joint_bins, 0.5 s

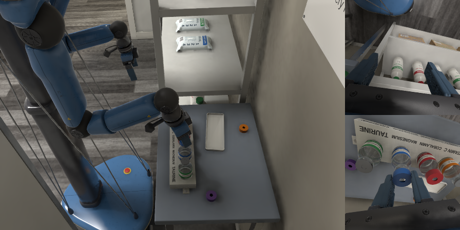R joints 8 -5 125 8 -106 -27, 427 -236 139, 23 10 -97, -38 93 0, 35. L joints 7 -41 140 1 -91 -7, 222 229 93, 15 0 -99, 0 100 0, 94. Torso joints 833. Base. Camera 390 -888 962, 0 68 -73, 100 -5 -4

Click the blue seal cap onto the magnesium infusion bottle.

128 126 124 128 134 127 70 128 128 128 128 128 128 255 128 128 128 128
